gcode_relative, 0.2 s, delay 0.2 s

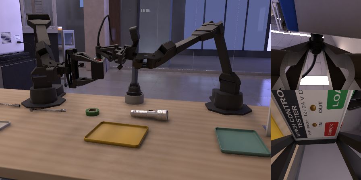R 382 -118 233, 29 96 -3, 11 0 99, 65. L 327 -105 306, -5 -98 20, 99 -8 -10, 23. Camera 1285 108 395, -97 -8 -25, -8 100 1

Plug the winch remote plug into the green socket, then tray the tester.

T1 G91 G1 X0.0 Y0.2 Z0.4 A0.0 B-0.2 C0.1 S59.1
T2 G91 G1 X-0.4 Y0.1 Z-0.1 A-0.1 B-0.2 C0.0 S12.6
